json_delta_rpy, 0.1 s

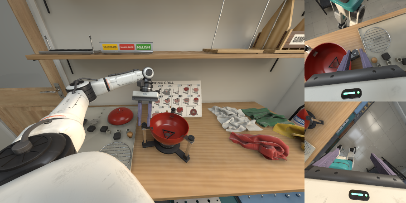R 336 -161 1258, 0 0 -100, 0 -100 0, 128. L 352 403 1021, -36 -34 -87, -68 74 0, 35. Base. Head 50 30. Camera 128 70 1384, 56 66 -50, 77 -64 0

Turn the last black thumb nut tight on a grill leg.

{"left": {"position": {"x": -0.1, "y": -0.9, "z": 1.0}, "rotation": {"roll": 0.4, "pitch": -0.1, "yaw": 3.9}, "grip": 0.33}}
